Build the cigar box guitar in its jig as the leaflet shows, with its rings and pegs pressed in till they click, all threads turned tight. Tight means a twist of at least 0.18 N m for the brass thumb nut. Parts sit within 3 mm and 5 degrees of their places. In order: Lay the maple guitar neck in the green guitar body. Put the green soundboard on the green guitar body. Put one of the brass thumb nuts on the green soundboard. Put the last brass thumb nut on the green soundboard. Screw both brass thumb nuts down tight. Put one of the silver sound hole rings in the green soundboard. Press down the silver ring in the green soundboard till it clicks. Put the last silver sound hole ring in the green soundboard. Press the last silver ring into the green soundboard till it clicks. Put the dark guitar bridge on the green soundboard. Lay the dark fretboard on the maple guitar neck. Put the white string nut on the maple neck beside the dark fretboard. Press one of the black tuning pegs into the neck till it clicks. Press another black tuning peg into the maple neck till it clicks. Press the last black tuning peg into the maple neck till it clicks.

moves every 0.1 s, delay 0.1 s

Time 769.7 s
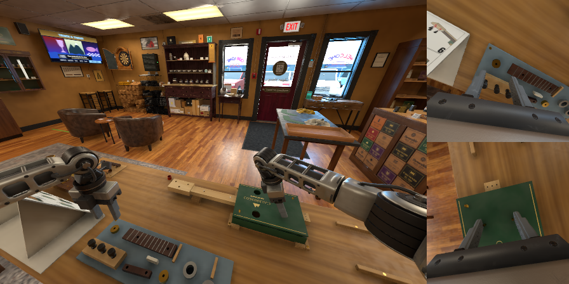C526 R564614342541590487470500405065e579556288 L413606327500600499600500495050e376551266

R499506500
hold
R499503500
hold
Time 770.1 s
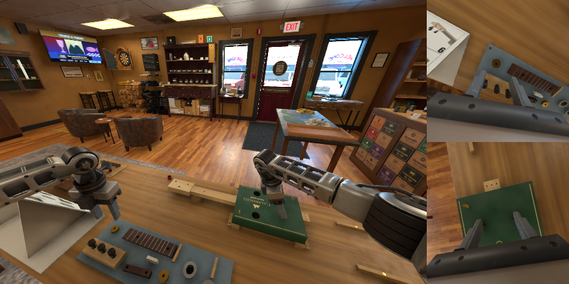C526 R564616342541590487470500405065e578557288 L413606327500600500600500495050e376551266

hold
R500500500500500500500
hold
hold
hold
R500500500500500500514
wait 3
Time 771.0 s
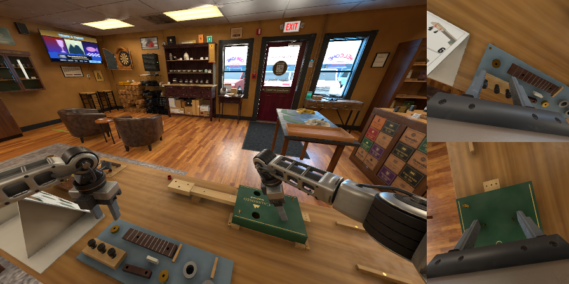C526 R564616342541590487470500405079e578557288 L413606327500600499600500495050e376551266

R499498500
R497488501
R492477501500499500494
R481474496500493502500
R470479490500486504491e505489501
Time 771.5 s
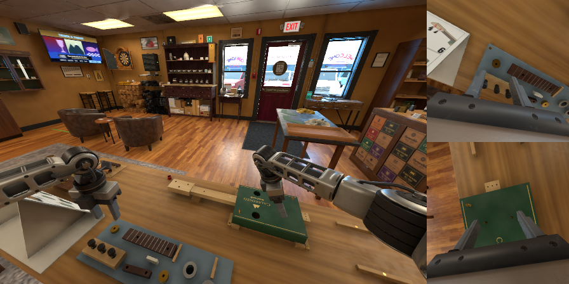C526 R563611342541590487470500405073e578555288 L413606327500600499600500495050e376551266

R460488484499480505500e504486501
R453498479498475506491e500491502
R449502477498472507500
R448502476499472507491
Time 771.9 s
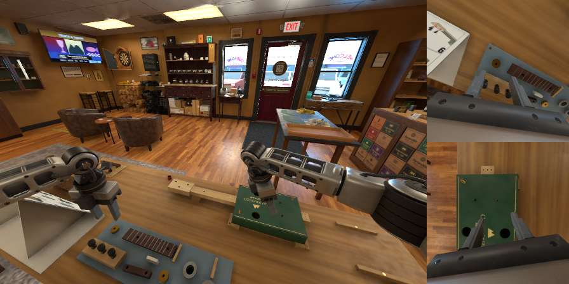C526 R547605336537593497498498400055e579550289 L413606327500600500600500495050e376551266

R448502476499473507500
R448502476498472507493
R448502476498472507500
R448502476498472507500
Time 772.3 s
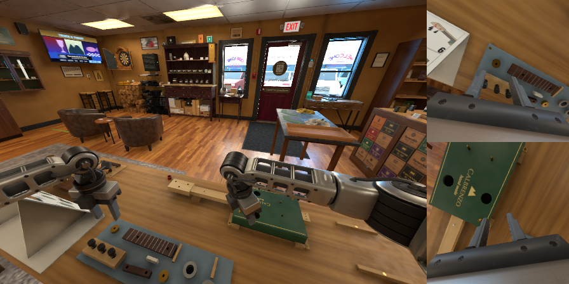C526 R524606326526596509539498408039e575552290 L413606327500600499600500495050e376551266

R449502475496473506500
R449502474494472504500
R448501474494472503500
R448501474494472504500
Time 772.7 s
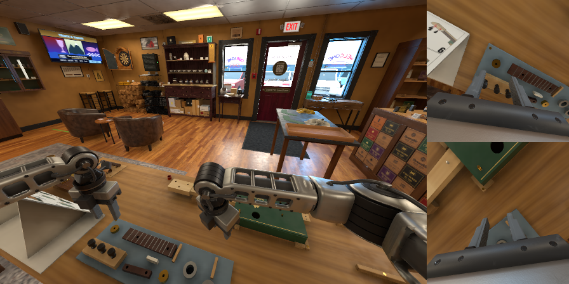C526 R502607315513598512573498432039e565553292 L413606327500600499600500495050e376551266

R449501474493473504500
R450502473493473504500
R450503474494472504500
R454506476494473503500
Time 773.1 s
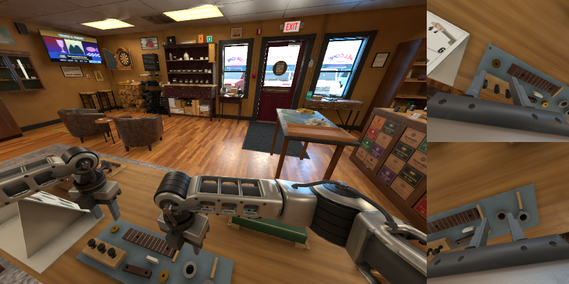C526 R480607304504600505594498467039e549554292 L413606327500600499600500495050e376551266

R467515482496481502500
R482523490498491502500
R493517496
hold
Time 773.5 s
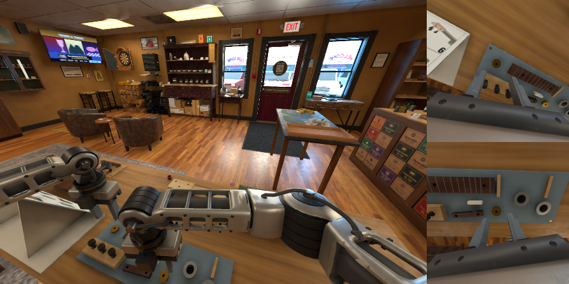C526 R466613296500600500600500495039e538557290 L413606327500600500600500495050e376551266

R500500500500500500500
hold
hold
R501510501501500500500
R501520502
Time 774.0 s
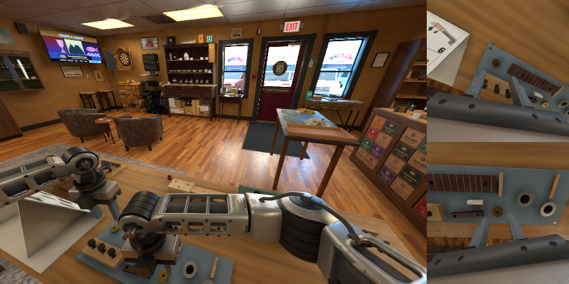C526 R465615296500600500600500495039e537558290 L413606327500600499600500495050e376551266

R500524502
R500521501
R500515500
R500508500
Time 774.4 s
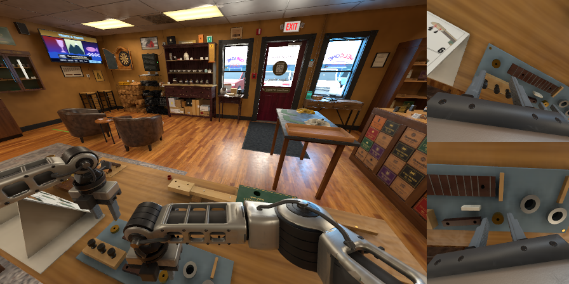C526 R465624296500600500600500495039e537562288 L413606327500600499600500495050e376551266

R500503500
R500501500
hold
R500500500500500500492
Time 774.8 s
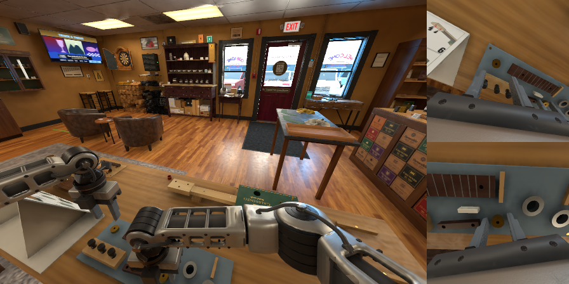C526 R465626296500600500600500495039e537563288 L413606327500600499600500495050e376551266

hold
R500500500500500500488
hold
hold
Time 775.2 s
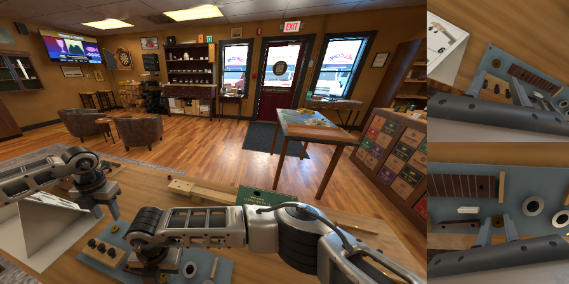C526 R465626296500600500600500495024e537563288 L413606327500600499600500495050e376551266

hold
R500500500500500500493
R500500500500500500504
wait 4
R500484500
R501468501
R505460503
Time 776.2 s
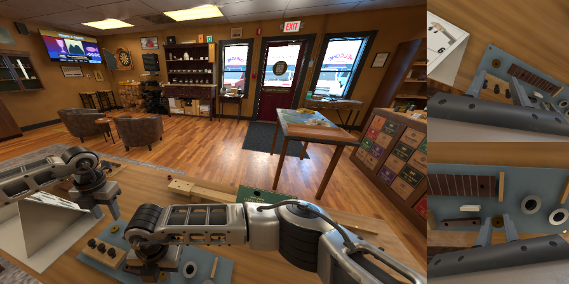C526 R465621296500600501600500495024e537562288 L413606327500600499600500495050e376551266

R512461506500498500500
R527469513500489500500
R541481520500479500500
R549492524499475499500
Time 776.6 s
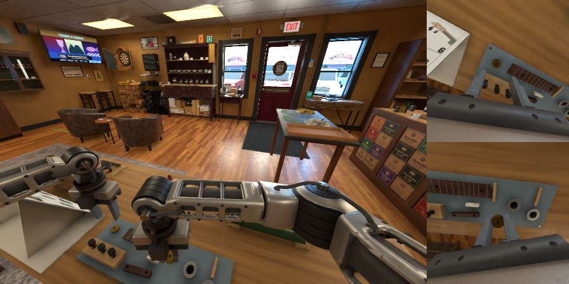C526 R474607301500600501600500506024e543554292 L413606327500600500600500495050e376551266

R550497525499476499500
R550499526500477500500
R550500525500477500500
R551500525500477500500
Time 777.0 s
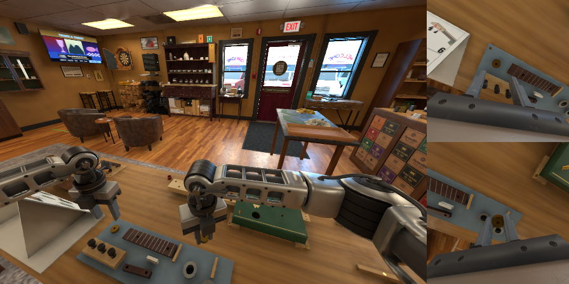C526 R495606311500600500591500541024e563551293 L413606327500600500600500495050e376551266

R551500525500476499500
R551500525500476499500
R550500525500477500500
R550500526500477500500
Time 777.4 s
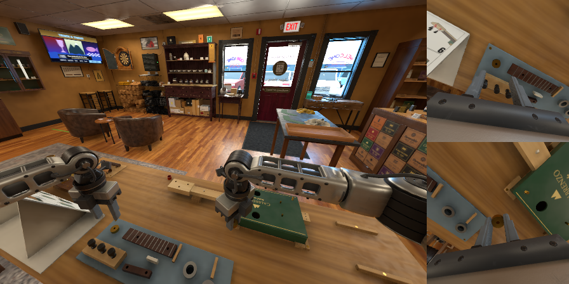C526 R517606322500600500572500569024e579548289 L413606327500600500600500495050e376551266

R551500526500477500500
R551500525500476499500
R550500525500476499500
R550500525500477500500
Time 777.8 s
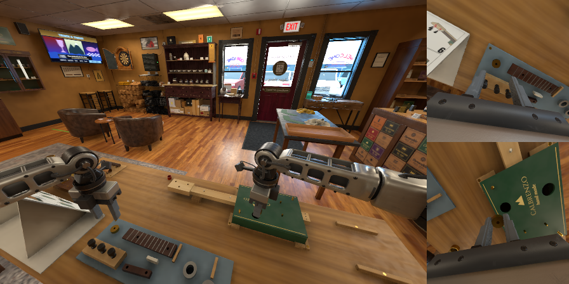C526 R539606333500600500545500589024e590547284 L413606327500600500600500495050e376551266

R550500526500477500500
R551500526500476500500
R551500525501476500500
R550499525501476499500
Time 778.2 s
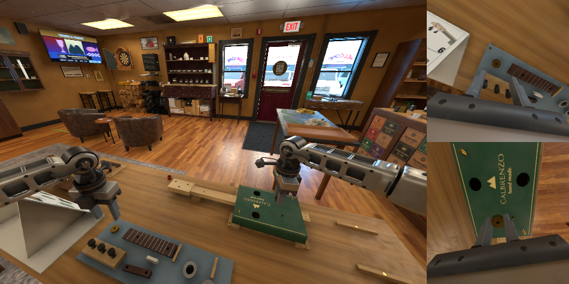C526 R560606344500600499512501599024e595546281 L413606327500600500600500495050e376551266

R549500524500477499500
R540507520500481499500
R528514515500486500500
R514511508
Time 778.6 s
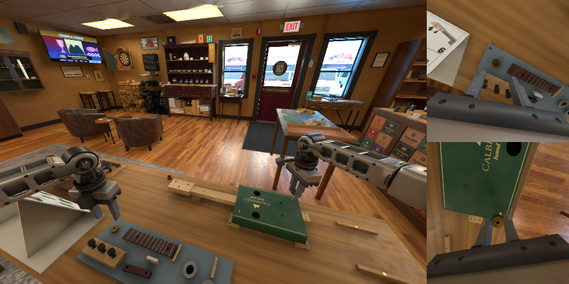C526 R579608353500600500483500599024e594545282 L413606327500600500600500495050e376551266

R504504502
R500500500501499499500
hold
hold
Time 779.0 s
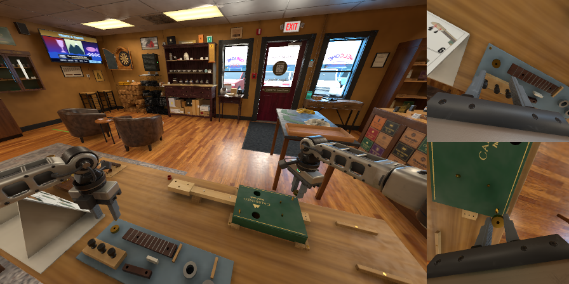C526 R582610354500600500479500598024e592547283 L413606327500600500600500495050e376551266

hold
R498501499
R496503499
R495504499499499501500
R495504499
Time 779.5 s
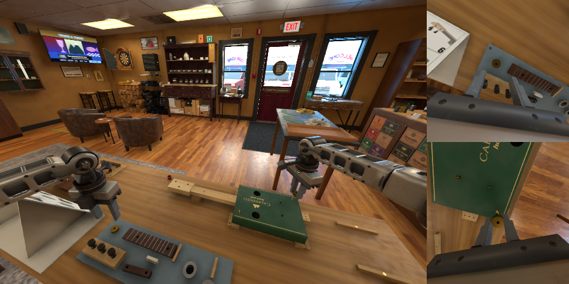C526 R580610354500600500478500598024e592547283 L413606327500600499600500495050e376551266

R495503499
R497504499
R499505500
R500506500
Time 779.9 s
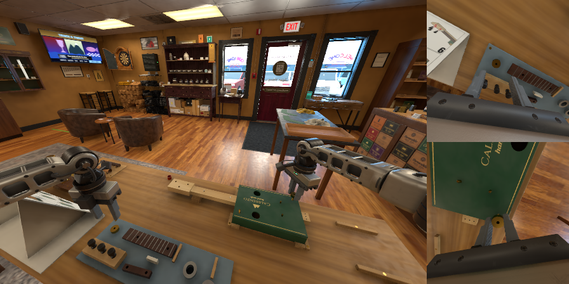C526 R579612354500600499478500597024e592548283 L413606327500600500600500495050e376551266

R500506500
R500506500
R500506500
R499505500
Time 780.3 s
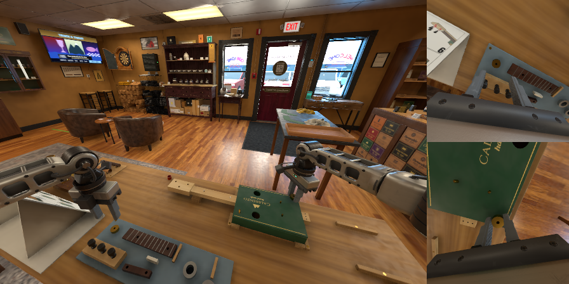C526 R579615354500600499478500597024e591549283 L413606327500600499600500495050e376551266

R500503500
R500503500
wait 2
L500509500500493500494
L500517500500485500487
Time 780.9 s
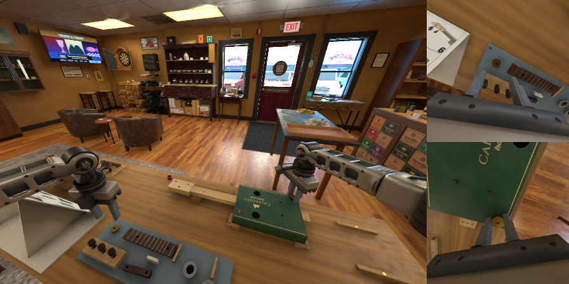C526 R579615354500600500478500597024e591550284 L413606327500600500600500495050e376551266

L500521500500482500500
L501519501501483501500
L501513501501490501500
L501505500500497500500
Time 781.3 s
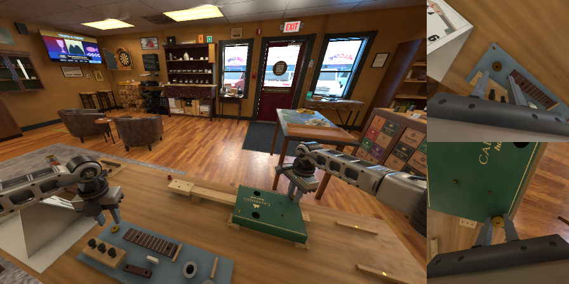C526 R579615354500600500478500597024e591550284 L413614327500600500598500518037e376553266

hold
hold
L497509503500500500500
L495518506500499499500
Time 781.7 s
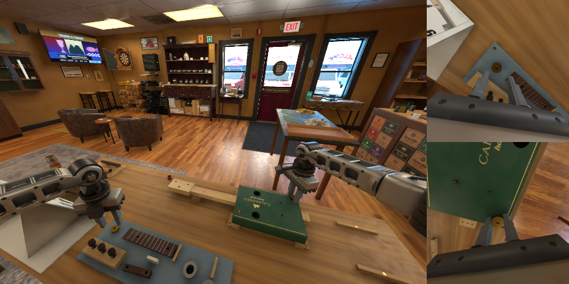C526 R579615354500600500478500597024e591550284 L414615327500600500598500521037e376553266

L496522504
L498520502500500500500
L500515501
L500509501
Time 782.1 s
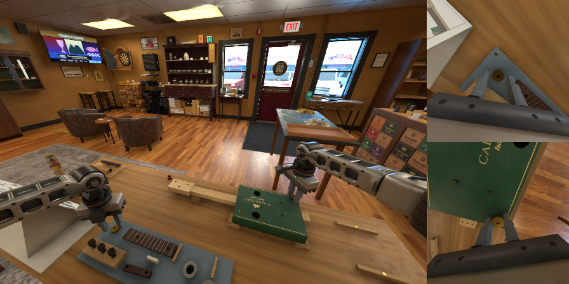C526 R579615354500600500478500597024e591550284 L412623329500600500598500521037e377556266

hold
hold
L501500500500500500493
hold
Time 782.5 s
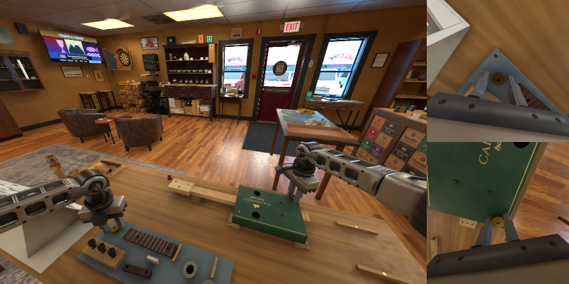C526 R579615354500600500478500597024e591550284 L412626329500600500598500521037e378557267

hold
L500500501
L500500501500500500488
hold
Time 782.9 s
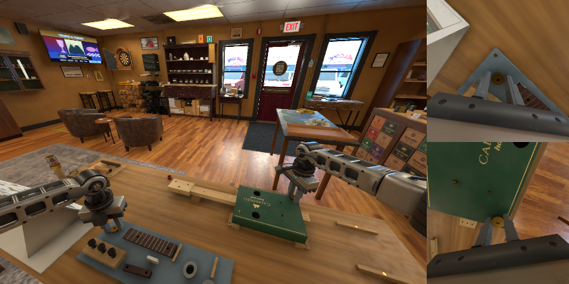C526 R579615354500600500478500597024e591550284 L412626329500600500598500521030e378557267

hold
hold
L500485500500500500491
L501470500
L505461501
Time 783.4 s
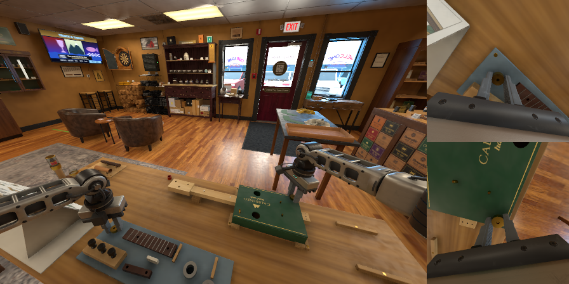C526 R579615354500600500478500598024e591550284 L412624329500600500598500521024e378557266

L512461501
L527469502
L541480504
L550490505
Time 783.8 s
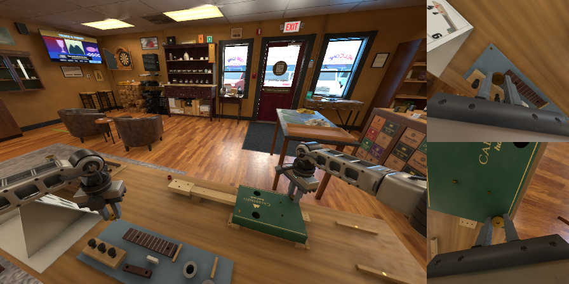C526 R579615354500600500478500598024e591550284 L418608329500600500598500521024e378555269

L554497504
L555500504
L555500504e531511533
L554500505e530500533
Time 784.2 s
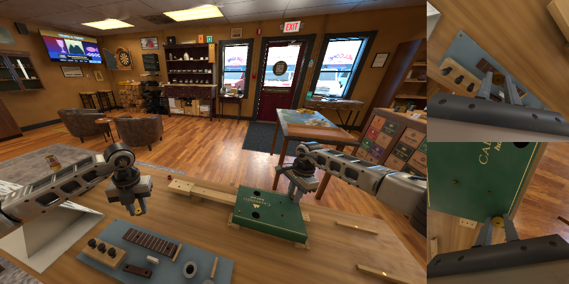C526 R579615354500600500478500598024e591550284 L440605331500600500598500521024e389566282

L554500504e531496532
L554501504e534496531
L555501504e537494530
L554500505e541496527
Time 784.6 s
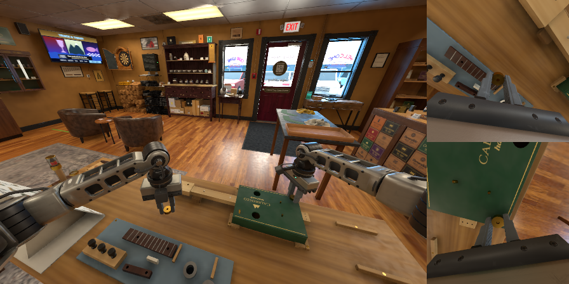C526 R579615354500600500478500598024e591550284 L463606332500600500598500521024e403565296

L554500505
L554500504e545497520
L554500504e545493518
L554500504e547492515
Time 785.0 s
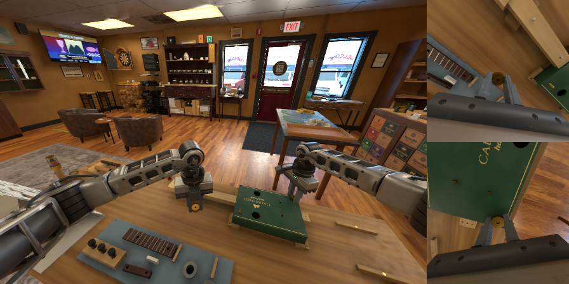C526 R579615354500600500478500598024e591550284 L486606334500600500598500521024e422564306

L554500504
L554499504
L553501504
L543508504500500499500
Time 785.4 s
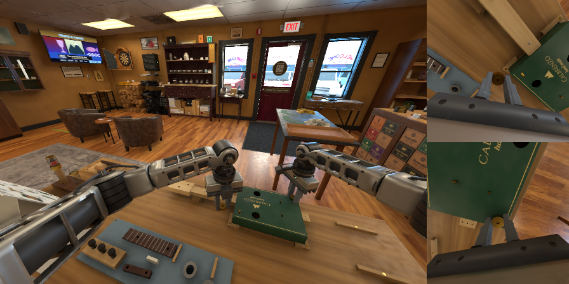C526 R579615354500600500478500598024e591550284 L509606336500600500598500521024e443561311

L530514503
L515511502
L505504501500500500500
hold
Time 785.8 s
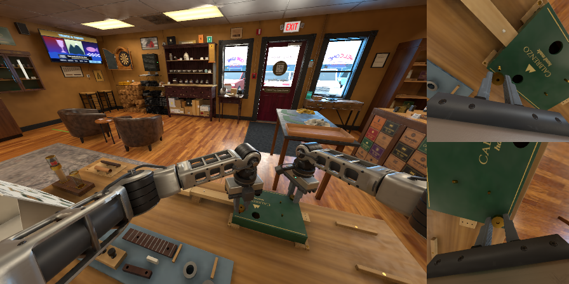C526 R579615354499600500478500598024e591550284 L523609337500600500598500521024e457561310

hold
hold
L499502502
L499503504
L499504505
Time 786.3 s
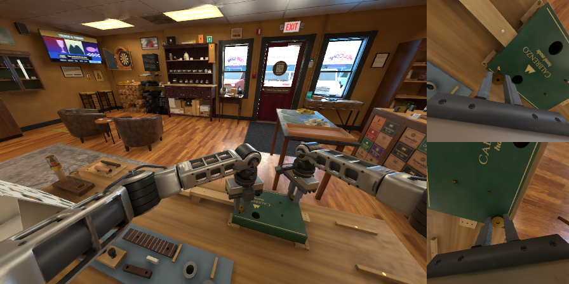C526 R579615354500600500478500598024e591550284 L523610338500600500598500521024e457561310

L499504505500499500500
L499504505
L499504503
L500505501
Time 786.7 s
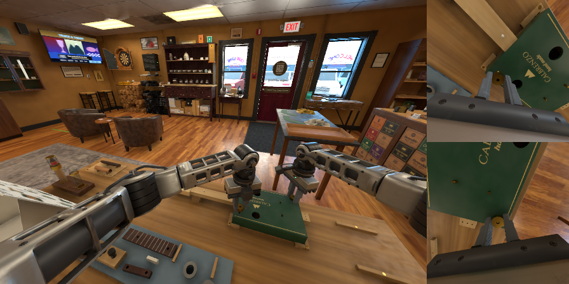C526 R579615354500600500478500598024e591550284 L523612340500600500597500522024e457561310

L500506500
L500506500
L500506500
L500506501
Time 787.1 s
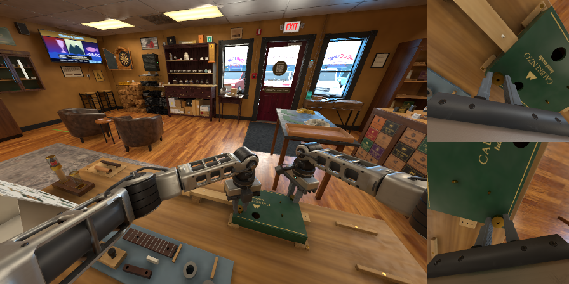C526 R579615354499600500478500598024e591550284 L523614339500600500597500522024e457562309

L500506501
L500505500
hold
R500501501 L500500501
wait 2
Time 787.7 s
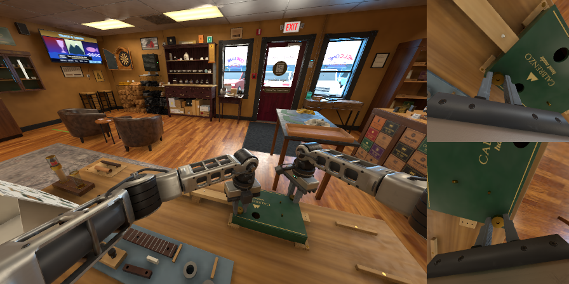C526 R579615354499600500478500598024e591550284 L523615340500600500597500522024e457563309

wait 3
R500501500500522500500 L500500500500521500500
R500501500500544500500 L500500500500542500500
R500501500500553500500 L500500500500551500500
R500501500500553500500 L500500500500552500500
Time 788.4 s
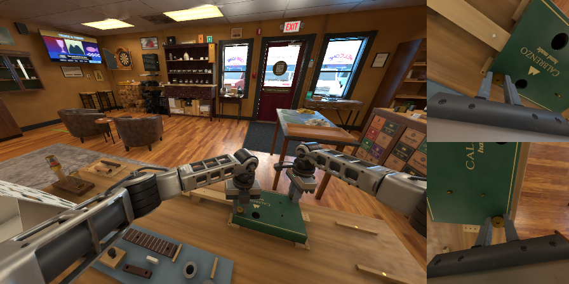C526 R579615354499600500509500600024e591550283 L523615339500600500600500493024e457561310

R500501500499553500500 L500500500500552499500
R500501500499553500500 L500500500500551499500
R500501500500554500500 L500500500501551499500
R500501500500554500500 L500500500500552499500
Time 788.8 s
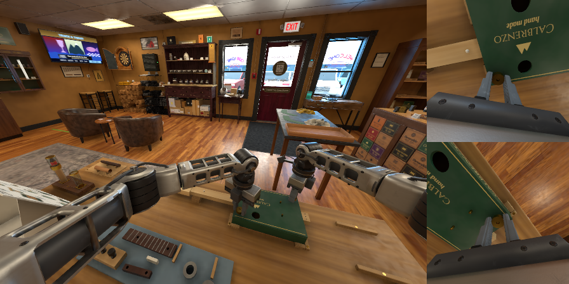C526 R579615354499600500576500565024e591550283 L523615340500600500568500426024e457559310

R500501500499553500500 L500500500500552500500
R500501500499553500500 L500500500501552500500
R500501500499554500500 L500500500500552500500
R500501500500554500500 L500500500500552500500
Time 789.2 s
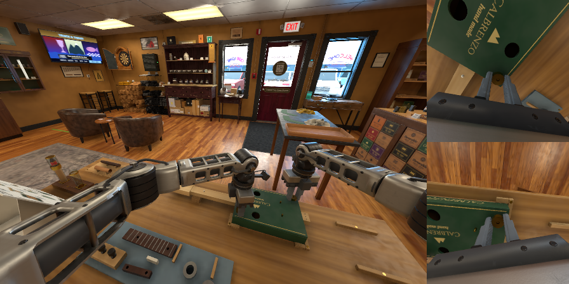C526 R579616354500600500600500492024e591550284 L523615340500600500498500400024e456557311

R499501500500554500500 L500500500500551499500
R499501500500553500500 L500500500500551499500
R499501500500553500500 L500500500501552500500
R499501500500553500500 L500500500501552500500
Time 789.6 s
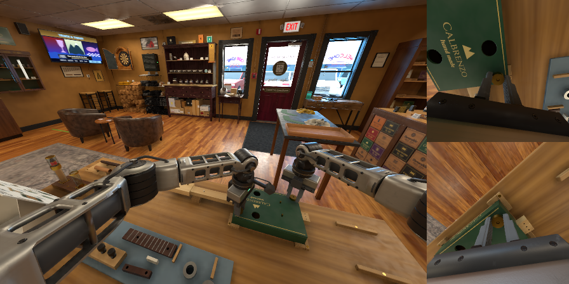C526 R579616354500600500565500424024e591551283 L522615340500600499430500429024e456555312

R499501500500554500500 L500500499500552500500
R499501500500554500500 L500500499500552500500
R499501500500553500500 L500500499500552499500
R499501500500553500500 L500500499500552499500
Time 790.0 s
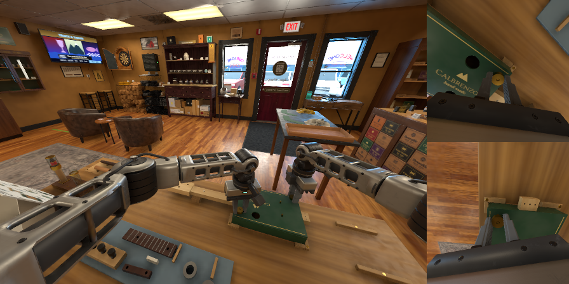C526 R579616354500600500491500400024e591551283 L523615340500600500400500497024e456553312

R499501500499554500500 L500500500500552500500
R499501500499550501500 L500500500500548500504
R499501501500531501500 L500500500500530500500
R499501501500512500500 L500500500500511500500
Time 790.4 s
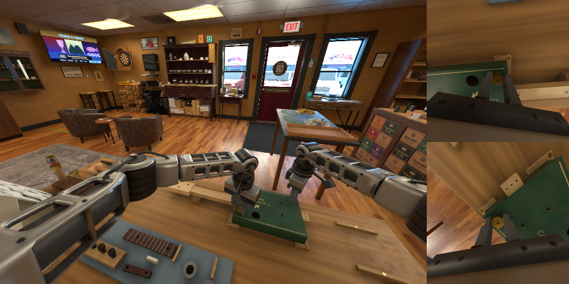C526 R579616354500600500425500434024e591552283 L523615340500600500424500565023e456552312

L500500500500502500500
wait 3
R500500500500500500500
hold
hold
